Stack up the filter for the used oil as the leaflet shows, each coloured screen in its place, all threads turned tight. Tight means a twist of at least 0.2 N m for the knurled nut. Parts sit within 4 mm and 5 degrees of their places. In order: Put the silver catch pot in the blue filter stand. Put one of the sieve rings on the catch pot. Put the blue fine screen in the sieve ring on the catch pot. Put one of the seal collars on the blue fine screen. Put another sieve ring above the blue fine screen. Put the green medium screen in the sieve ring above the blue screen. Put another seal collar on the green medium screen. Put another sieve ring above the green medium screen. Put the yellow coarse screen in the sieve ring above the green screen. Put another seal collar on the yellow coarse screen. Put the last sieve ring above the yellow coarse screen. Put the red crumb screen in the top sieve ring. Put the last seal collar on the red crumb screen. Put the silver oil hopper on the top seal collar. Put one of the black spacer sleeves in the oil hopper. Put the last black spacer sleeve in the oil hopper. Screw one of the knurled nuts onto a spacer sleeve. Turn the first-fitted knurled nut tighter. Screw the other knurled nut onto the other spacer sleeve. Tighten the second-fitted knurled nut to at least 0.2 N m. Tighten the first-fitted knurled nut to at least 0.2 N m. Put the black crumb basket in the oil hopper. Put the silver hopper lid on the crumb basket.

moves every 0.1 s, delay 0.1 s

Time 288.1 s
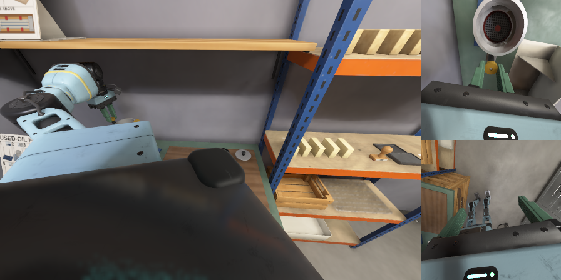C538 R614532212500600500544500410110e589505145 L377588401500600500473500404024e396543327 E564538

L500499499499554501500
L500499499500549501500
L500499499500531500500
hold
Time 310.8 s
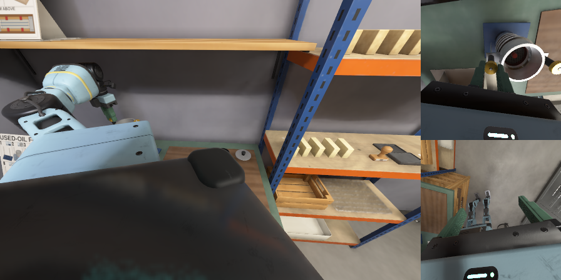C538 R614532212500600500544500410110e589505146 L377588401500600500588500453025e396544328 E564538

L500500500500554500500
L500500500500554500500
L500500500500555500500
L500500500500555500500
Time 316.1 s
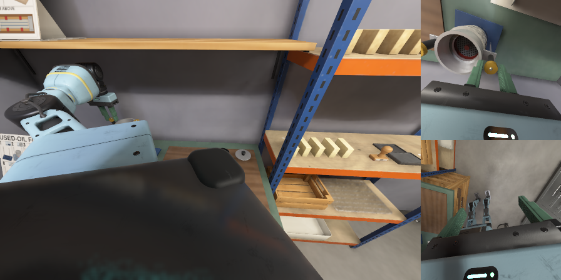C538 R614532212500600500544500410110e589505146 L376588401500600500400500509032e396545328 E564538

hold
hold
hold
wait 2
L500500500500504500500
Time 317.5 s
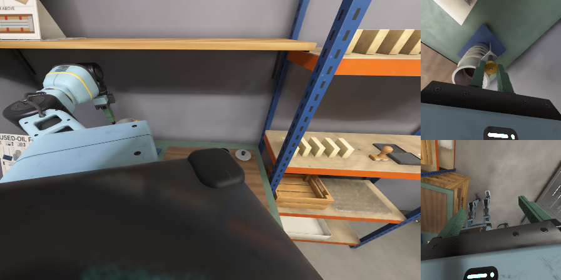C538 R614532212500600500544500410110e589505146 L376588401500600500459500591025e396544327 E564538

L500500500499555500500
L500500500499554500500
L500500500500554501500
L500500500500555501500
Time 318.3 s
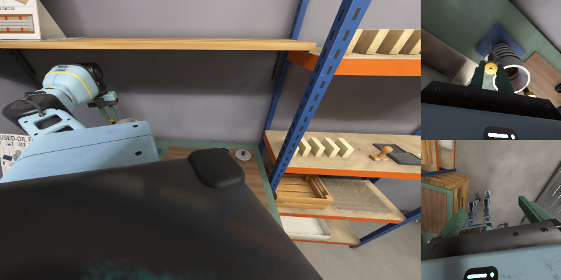C538 R614532212500600500544500410110e589505146 L376588401500600500595500532025e396544328 E564538

L500500500500554501500
L500500500500554501500
L500500500499554501500
L500500500499555501500
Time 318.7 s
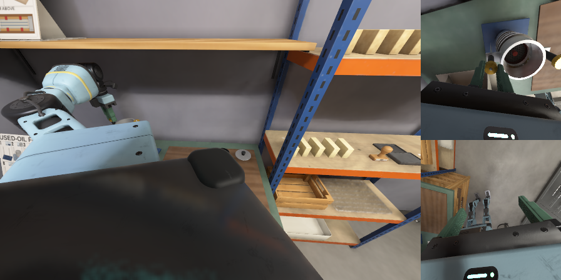C538 R614532212500600500544500410110e589505146 L376588401500600500583500444025e396544327 E564538

L500500500500555500500
L500500500500555500500
L500500500500554500500
L500500500500554500500
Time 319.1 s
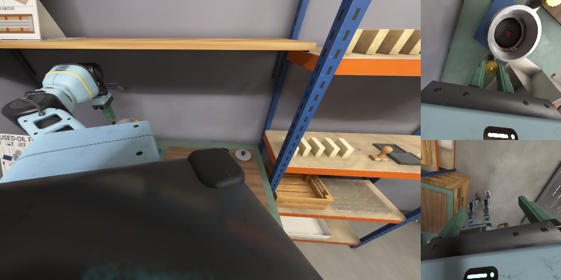C538 R614532212500600500544500410110e589505146 L376588401500600500525500403024e396544327 E564538

L500500500500554500500
L500500500499552500500
L500500500499539500500
L500500500500525501500
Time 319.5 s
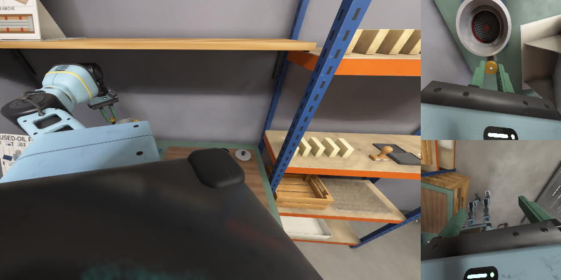C538 R614532212500600500544500410110e589505146 L376588401500600500438500422024e396544328 E564538

L500500500500520501500
L500500500500518500500
L500500500500518500500
L500500500500517500500
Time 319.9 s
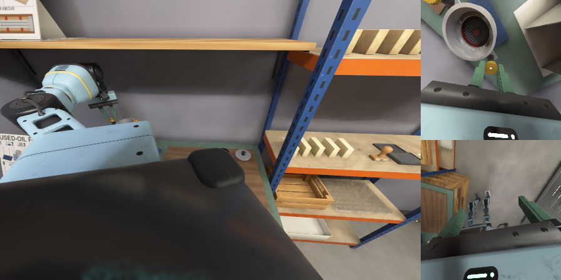C538 R614532212500600500544500410110e589505146 L376588401500600500415500447024e396543327 E564538

L500500500500510500500
hold
L500499500499501500500
hold
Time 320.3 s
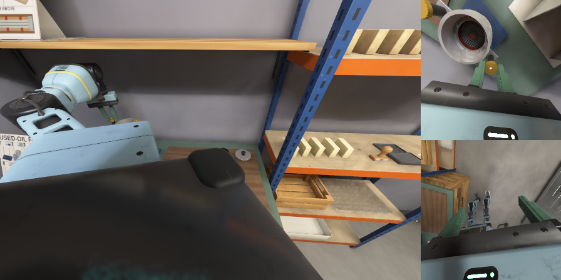C538 R614532212500600500544500410110e589505146 L376588401500600500408500460024e396543327 E564538

hold
L500500500500500500510
L500500500500500500508
hold
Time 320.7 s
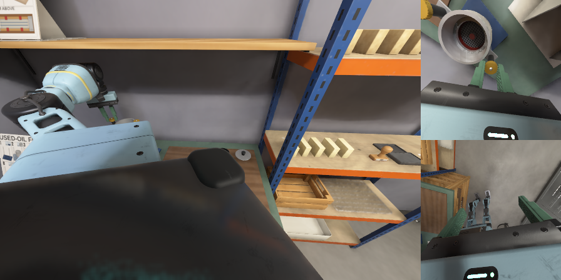C538 R614532212500600500544500410110e589505146 L376588401500600500408500461028e396543328 E564538

hold
L500500500500499500500
L500500500500492500500
L500500500500483500500
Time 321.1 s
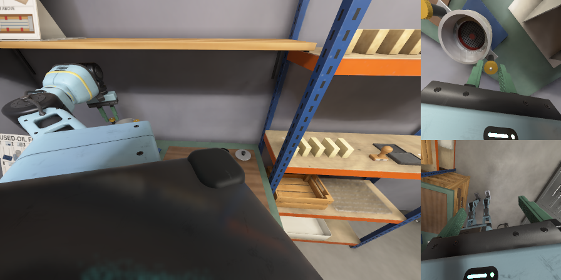C538 R614532212500600500544500410110e589505146 L376588401500600500408500460032e396543328 E564538

L500500500500468500500
L500500500501454500500
L500500500501449500500
L500500500500447500500
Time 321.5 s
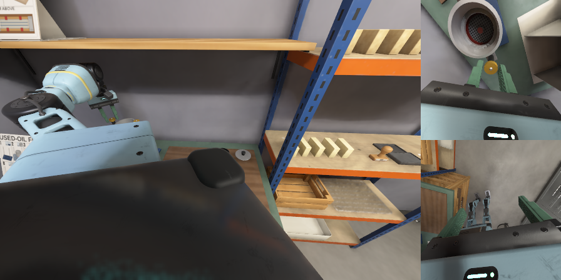C538 R614532212500600500544500410110e589505145 L376588401500600500436500423032e396544327 E564538

L500500500500447500500
L500500500500447500500
L500500500500447500500
L500500500500448500500
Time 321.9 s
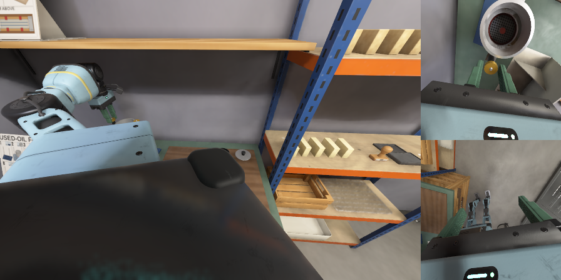C538 R614532212500600500544500410110e589505146 L376589401500600500501500400032e396544327 E564538

L500500500500448500500
L500500500500447500500
L500500500501447500500
L500500500501447500500
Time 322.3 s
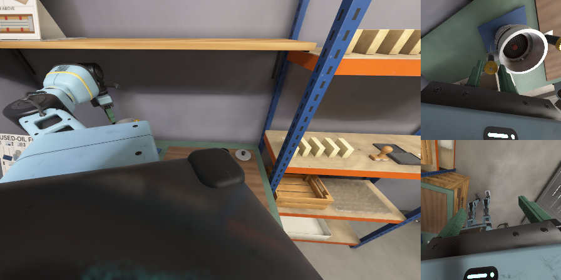C538 R614532212500600500544500410110e589505146 L376589401500600500579500439032e396544328 E564538

L500500499500448500500
L500500500500447499500e500497500
L500500500501447499500
L500500500500448500500
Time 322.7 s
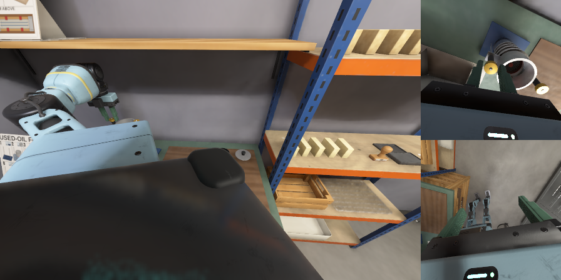C538 R614532212500600500544500410110e589505146 L377589401500600500599500516032e396544328 E564538

L500501500500447500500
L500500500500447500500
L500500500501447500500
L500500500501447500500
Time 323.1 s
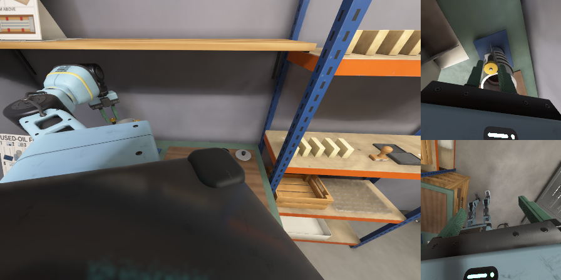C538 R614532212500600500544500410110e589505146 L377589401500600500557500582032e396544328 E564538

L500500500500448500500
L500500500500448500500
L500500500501447500500
L500500500501446500500
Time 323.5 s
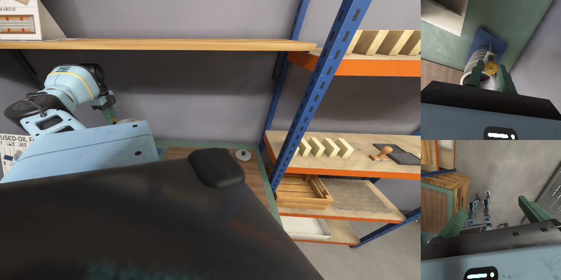C538 R614532212500600500544500410110e589505146 L377589401500600500481500598032e396545328 E564538

L500500500500448499500
L500500500500448499500
L501500500501447500500
L501500500501451500500
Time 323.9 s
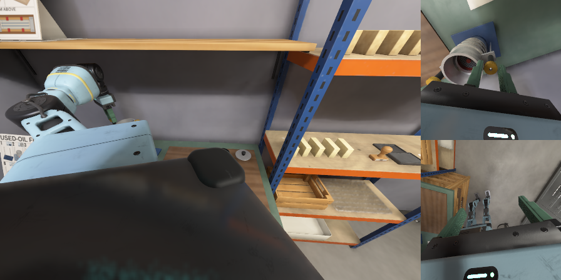C538 R614532212500600500544500410110e589505146 L377589401500600500415500553032e396545328 E564538

L500500500500470500500
L499500500500490500500
hold
hold
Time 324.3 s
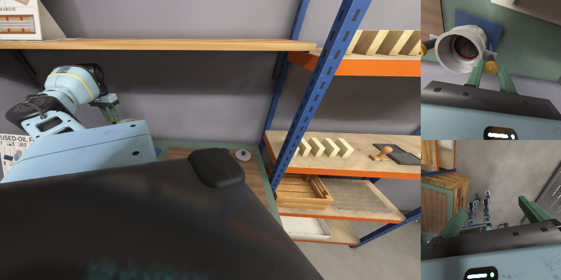C538 R614532212500600500544500410110e589505146 L377589401500600500400500509032e396546328 E564538

L500500500500500500468
hold
hold
hold
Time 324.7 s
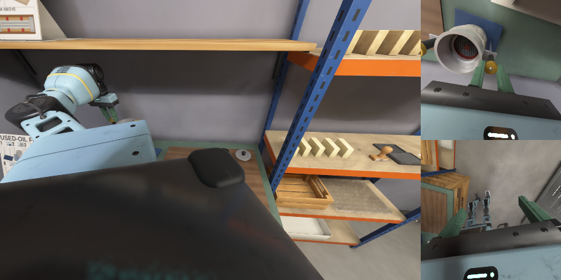C538 R614532212500600500544500410110e589505146 L377589401500600500400500508025e396546328 E564538

L500500500500504500500
L500500500499523500500
L500500500499544501500
L500500500500500500500
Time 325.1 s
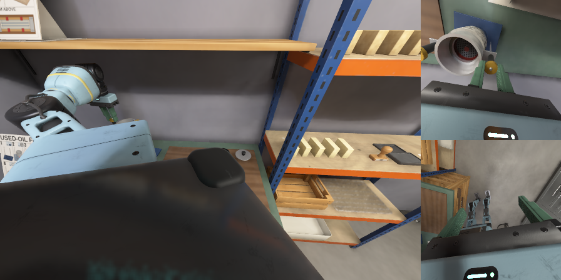C538 R614532212500600500544500410110e589505146 L377589401500600500403500522025e396546328 E564538

hold
hold
hold
hold
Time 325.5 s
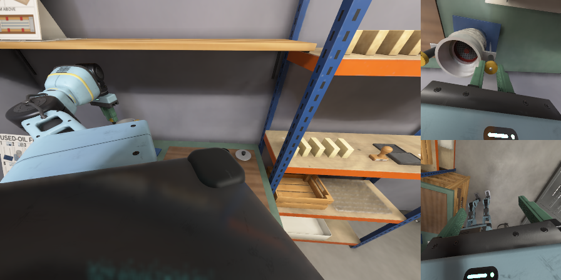C538 R614532212500600500544500410110e589505146 L377589401500600500403500522025e396546328 E564538

L500500500500502500500
L500500500500511500500
L500500500500520500500
L500500500500515500500
hold
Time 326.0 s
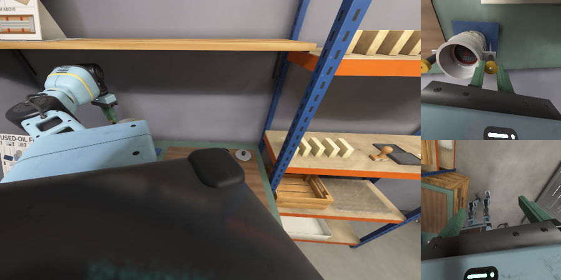C538 R614532212500600500544500410110e589505146 L377589401500600500407500537025e396545328 E564538

hold
L500500500500508500500
L500500500500513500500
L500500500500509500500
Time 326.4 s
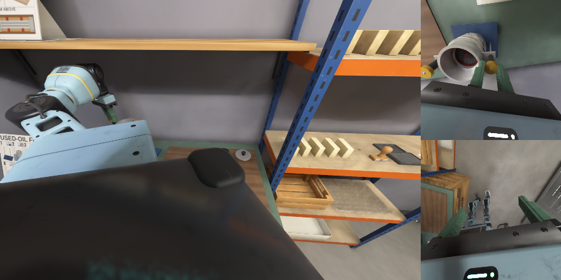C538 R614532212500600500544500410110e589505146 L377589401500600500410500543025e396545328 E564538

hold
L500500500500501500500
hold
L500500500500502500500
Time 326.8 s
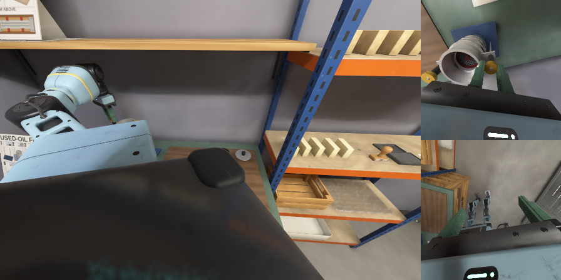C538 R614532212500600500544500410110e589505146 L377589401500600500415500552025e396545328 E564538

L500500500500507500500
L500500500500512500500
L500500500500509500500
hold
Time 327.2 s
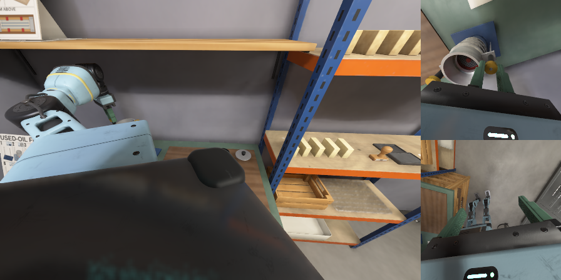C538 R614532212500600500544500410110e589505146 L377589401500600500421500561025e396545328 E564538

hold
L500500500500508500500
L500500500500513500500
L500500500500510500500
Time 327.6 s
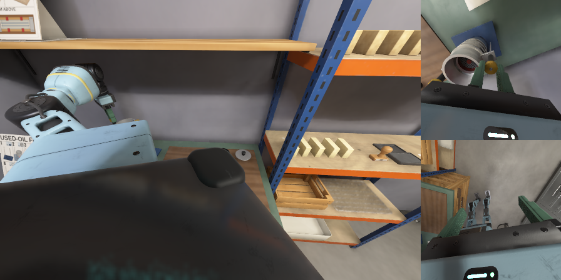C538 R614532212500600500544500410110e589505146 L377589401500600500424500565025e396545328 E564538

hold
hold
L500500500500501500516
hold
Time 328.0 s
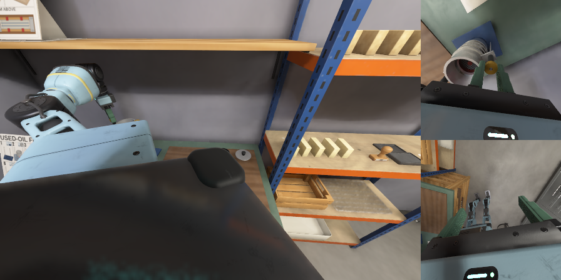C538 R614532212500600500544500410110e589505146 L377589401501600500430500571025e396545328 E564538

hold
hold
L500499500
L500491500
L502483500500499500500
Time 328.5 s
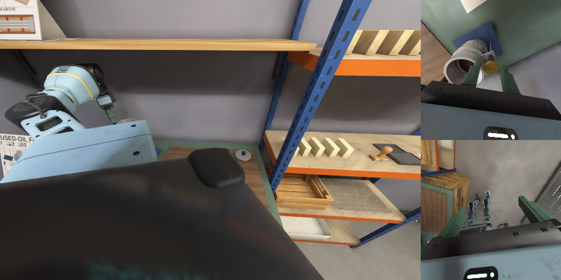C538 R614532212500600500544500410110e589505146 L377589401501600500430500572041e396545328 E564538

L512483498500498500500
L524488496500497500500
L536494494500497500500
L545499493500497500500e494497489
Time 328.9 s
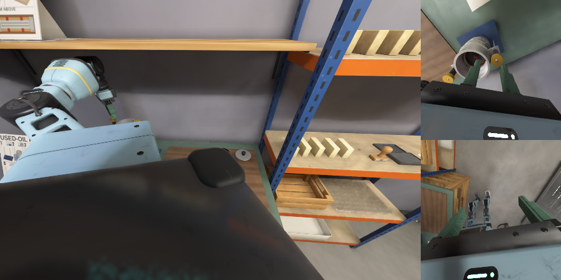C538 R614532212500600500544500410110e589505146 L382582401500600500428500570041e395543326 E564538

L548501492499496500500e496492491
L547501491499496499500e498495495
L537506494500497499500
L525512496
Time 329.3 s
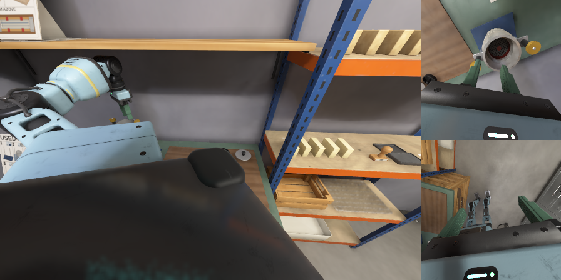C538 R614532212500600500544500410110e589505146 L402582398500600500425500566041e393541323 E564538

L513515498500499499500
L504514500
L500509500
hold
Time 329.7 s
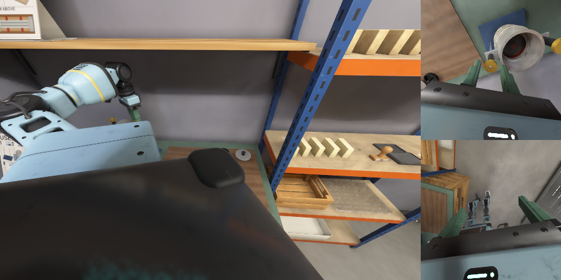C538 R614532212500600500544500410110e589505146 L409587397500600500423500564041e393543322 E564538

hold
hold
L500500500500500500460
hold
hold
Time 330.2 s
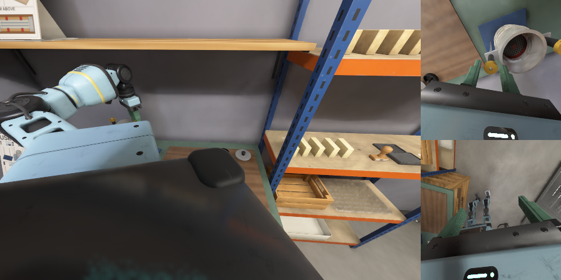C538 R614532212500600500544500410110e589505146 L409588397500600500423500564034e393543322 E564538

hold
L500500500500512500500
L500500500500534500500
L500500500500548500500
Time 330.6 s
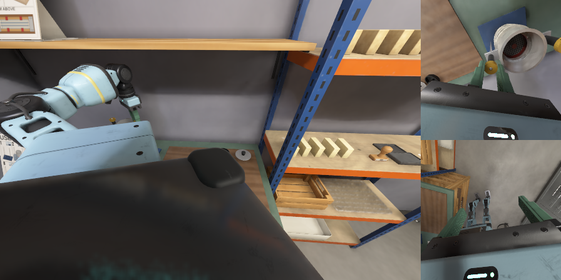C538 R614532212500600500544500410110e589505146 L409588397500600500428500570025e393543322 E564538

L500500500500552500500e500503501
L499500500500553501500
L499500500500553501500
L500500501500553500500
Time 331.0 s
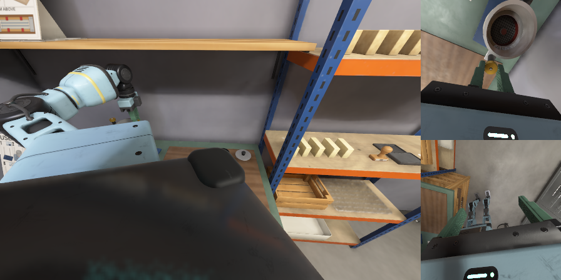C538 R614532212500600500544500410110e589505146 L409588397500600500496500600025e393544322 E564538

L500500501500553500500e500503501
L500500501500553500500
L499500501500553500500
L500500501501553500500
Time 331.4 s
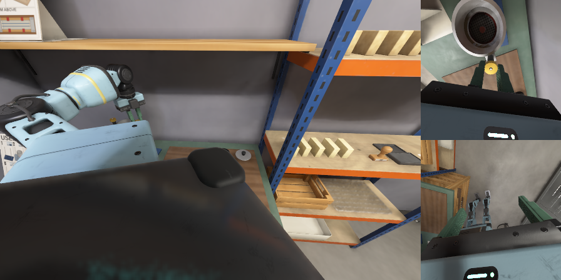C537 R614532212500600500544500410110e589505146 L409589397500600500569500572025e393545323 E564538

L500499501501553500500e500503500
L500499501500554500500
L500499501500553500500
L500499501501553500500
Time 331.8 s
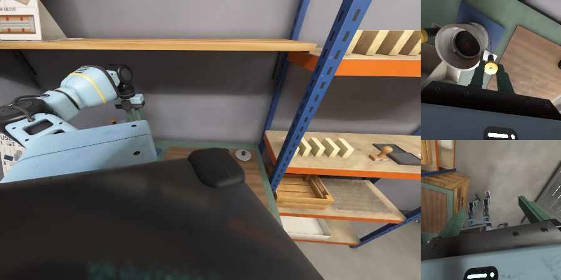C538 R614532212500600500544500410110e589506146 L409588397500600500600500499025e393545322 E564538

L500499500501553500500
L500499500500553500500e500503500
L500499500500554500500
L500499500500553500500
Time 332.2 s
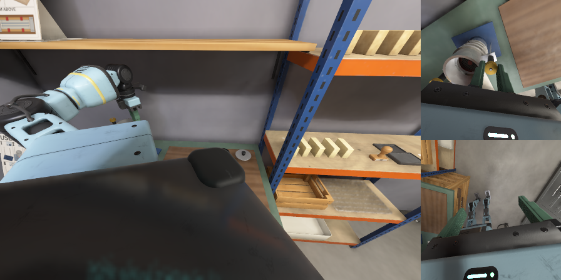C538 R614532212500600500544500410110e589505146 L409589397500600500576500435025e393545322 E564538

L500499500500553500500
L500499501500545500500
L500499501501531500500e500503500
L499499501501522500500
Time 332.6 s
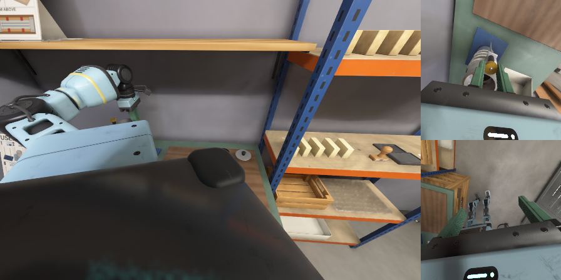C538 R614532212500600500544500410110e589505146 L409589397501600499500499400025e393545323 E564538

L499499501500518500500
L499499501500517500500
L500499501501518501500
L500499501501526501500
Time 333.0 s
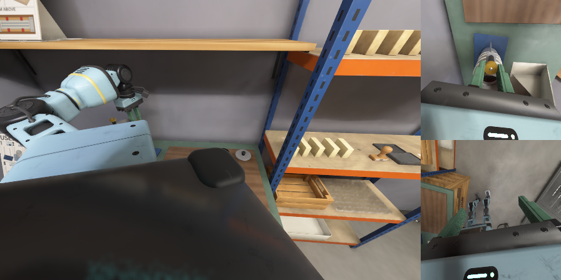C538 R614532212500600500544500410110e589505146 L409588397501600499470500404025e393546323 E564538

L500499501501540500500
L500499501500550500500e500502500
L500499501500553500500
L500499501501553500500
